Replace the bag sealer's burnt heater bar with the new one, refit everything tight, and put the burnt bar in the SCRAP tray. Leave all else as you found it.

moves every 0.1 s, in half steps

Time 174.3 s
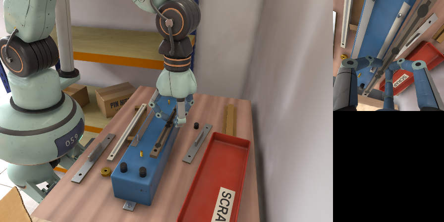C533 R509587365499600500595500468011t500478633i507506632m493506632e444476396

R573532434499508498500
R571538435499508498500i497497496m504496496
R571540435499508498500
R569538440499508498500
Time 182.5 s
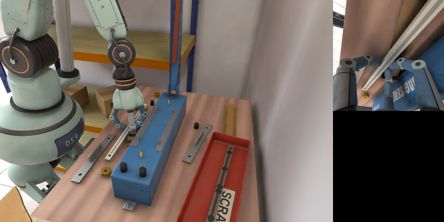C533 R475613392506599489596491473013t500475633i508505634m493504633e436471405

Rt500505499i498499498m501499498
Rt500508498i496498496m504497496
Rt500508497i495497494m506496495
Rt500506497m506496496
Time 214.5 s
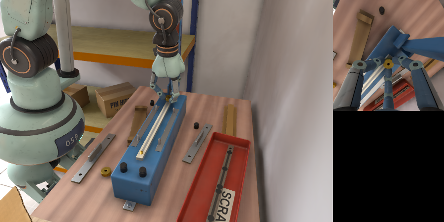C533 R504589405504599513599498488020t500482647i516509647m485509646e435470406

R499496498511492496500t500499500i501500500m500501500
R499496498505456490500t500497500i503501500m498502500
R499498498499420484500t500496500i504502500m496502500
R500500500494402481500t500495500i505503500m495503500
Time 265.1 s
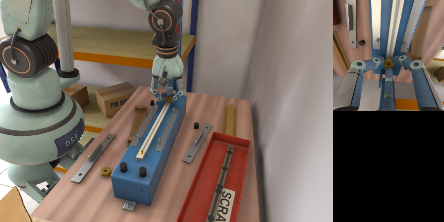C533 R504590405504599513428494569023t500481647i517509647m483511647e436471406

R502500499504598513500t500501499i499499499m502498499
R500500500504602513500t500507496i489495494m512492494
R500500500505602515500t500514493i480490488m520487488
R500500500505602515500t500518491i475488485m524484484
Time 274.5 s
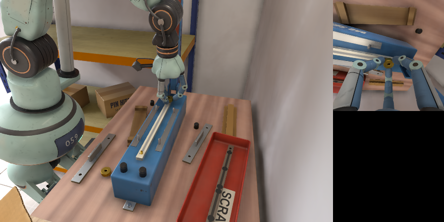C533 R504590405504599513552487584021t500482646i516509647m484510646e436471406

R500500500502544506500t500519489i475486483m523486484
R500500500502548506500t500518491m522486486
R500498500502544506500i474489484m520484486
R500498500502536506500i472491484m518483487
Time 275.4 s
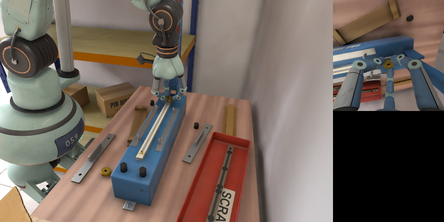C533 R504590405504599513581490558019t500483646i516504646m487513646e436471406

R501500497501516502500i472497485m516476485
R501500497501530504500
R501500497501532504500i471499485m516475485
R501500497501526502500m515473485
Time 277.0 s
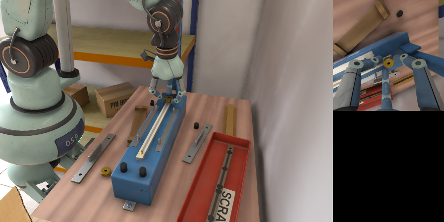C533 R504589405505598518593489535031t500477646i521508646m475504646e435471406

R497478497497496499500i500503501m503506501
R492460488496490499500
R477464468496478501500
R463480445496468501500
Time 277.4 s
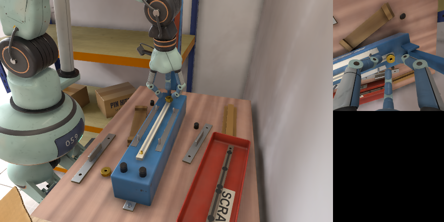C533 R501583402504599516589490544034t500475647i522513647m478512647e431469406

R455492435496464501500
R454498435494464502500
R454500435494464500500
R454500435494464500500
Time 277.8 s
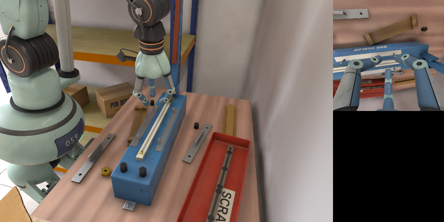C533 R491582387500599513574491566034t500475647i522513647m478512647e426467405

R453500433494464500500
R453500433494464500500
R455500435494462500500
R455500435494462500500
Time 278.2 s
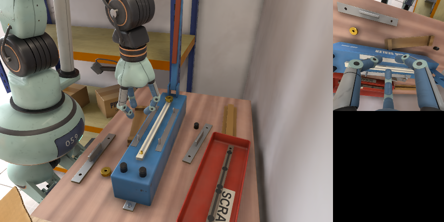C533 R481582373497600509553494585034t500475647i522513647m478512647e424467404

R454500435496464499500
R454500435495464497500
R454504435493464498500
R454510437493464498500
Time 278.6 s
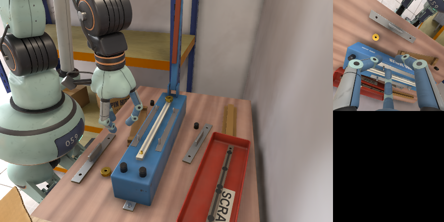C533 R470582359497600505528496596034t500475647i522513647m478512647e422466403

R460528443495462497500
R468548454495462497500
R480568471495464497500
R491574486495466497500
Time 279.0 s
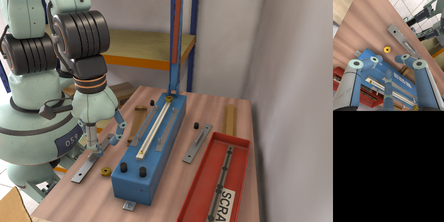C533 R463589349498600502503498600034t500475647i522513647m478512647e426468397

R496570495497468497500
R499558498497474497500
R498534501497484497500
hold
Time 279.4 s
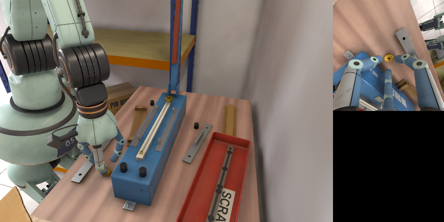C533 R463604348500600500481500598034t500475647i522513647m478512647e431472391

R501500502500500500500
hold
hold
R500516500
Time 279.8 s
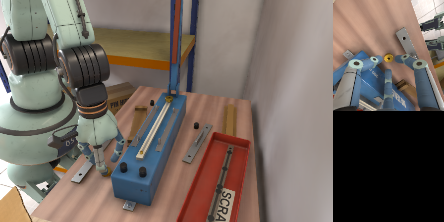C533 R463604348500600500481500598034t500475647i522513647m478512647e431472391

R500532500
R500532500
R500524500
R500512500
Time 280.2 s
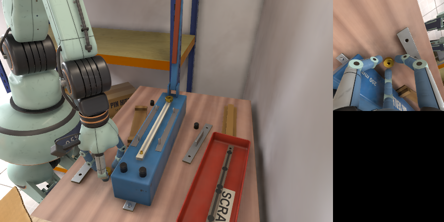C533 R463610348500600500481500598034t500475647i522513647m478512647e435474387

R500504500
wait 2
Rt500505500i495497500m505497500
hold
Rt500505500i495497500m505497500
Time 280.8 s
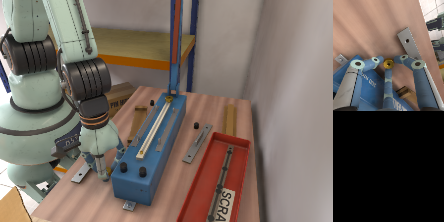C533 R463610348500600500481500598027t500479647i519511647m481510647e435474387

Rt500505500i495497500m506497500
Rt500505500i495497500m506497500
Rt500503498i495497497m505498497
Rt500508495i489494493m511494493
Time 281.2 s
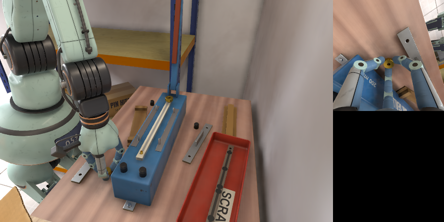C533 R463610348500600500481500598022t500482648i517510648m483509648e435474387

Rt500513493i483491489m516491489
Ri483491490m517490490
Rm516491491
Ri484491491
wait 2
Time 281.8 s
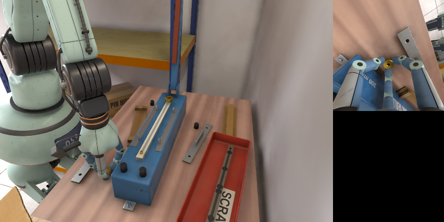C533 R463611348500600500481500598020t500482646i516509646m485508646e435474387

R500490500
R500478500
R500460500
R500442500
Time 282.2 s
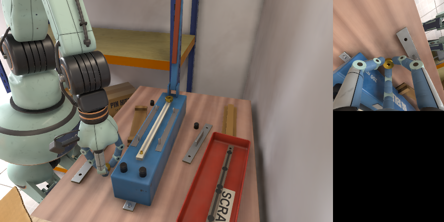C533 R463606348500600500481500598020t500482646i516509646m485509646e432472390

R503422501
R511408501
R539414496
R565434493
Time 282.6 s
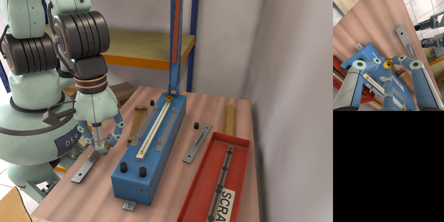C533 R466588348500600499481501598020t500482646i516509646m485509646e424468399

R585464491
R587492490
R571512492
R549520495
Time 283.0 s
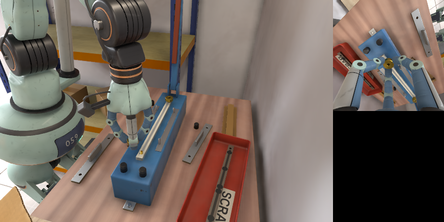C533 R484584346499600500481500598020t500482646i516509646m485509646e432471395

R524514496i483492492m515490492
hold
hold
hold
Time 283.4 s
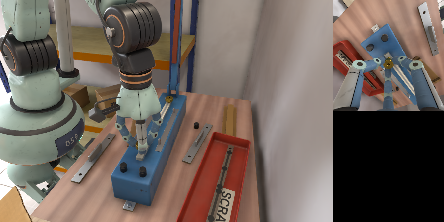C533 R487586345500600500481500598020t500482646i515509646m484508646e434472393

hold
hold
R498506501t500513494i485491491m517491491
R498512501
R500514500
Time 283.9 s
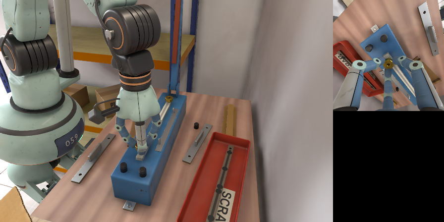C533 R486587345500600500481500598020t500482646i515509646m484508646e434473393

R500512500
R501508502
hold
hold
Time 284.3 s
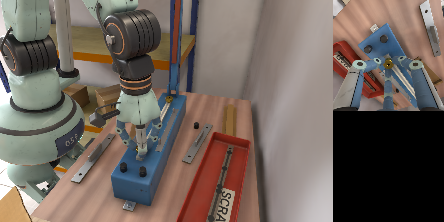C533 R487589345500600500481500598020t500482646i515509646m484508647e435473392

Rt500514494i484490491m518490490
R499502498500506500500t500514493i483489490m519490489
R499502498500542500500
R500500500500582500500t500514493m519489489
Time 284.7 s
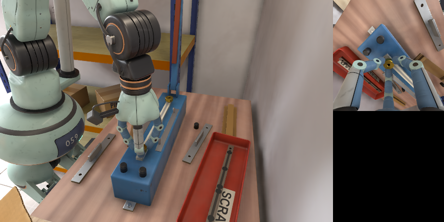C533 R487589345500600499494501600019t500483646i516508646m484509646e435473392

R500500500500600500500
R500502500500604500500i481491489m518488489
R500502500500604500500
R500500500502604499500
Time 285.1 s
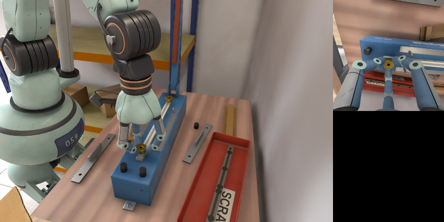C533 R487589345500600499564501576019t500483646i516508646m484509646e435473392

R499500498502606499500
R499500498500604500500
R500500500500604500500
R500500500500604500500
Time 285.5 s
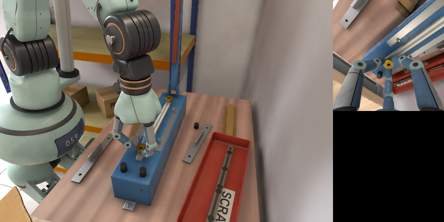C533 R486589345500600499600500499020t500483646i516509646m485509646e435473392

R499500498500604500500
R501500497500604500500
R501500497500604500500
R499500498500604500500
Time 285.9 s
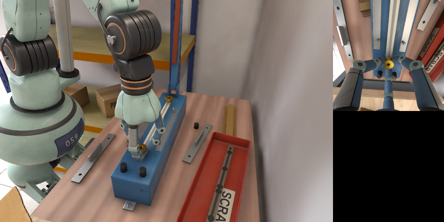C533 R487589345499600499570500429019t500482646i516508646m485509646e435473392

R500500500499604498500
R499500498499604498500
R499500498502604499500m517487489
R499500498502604499500
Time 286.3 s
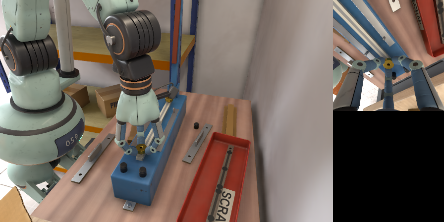C533 R487589345500600500509500400019t500482646i516508646m485509646e435473392

R499500498500604500500
R500500500500604500500
R500500500500604500500
R499500498500602500500
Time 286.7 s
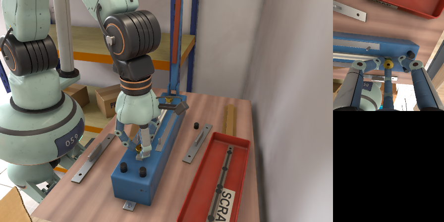C533 R487589345500600500429500430020t500482646i516508646m484508646e435473392

R500500500500604500500
R500500500500604500500i481492490m518489489
R499500498500602500500
R500500500500604500500
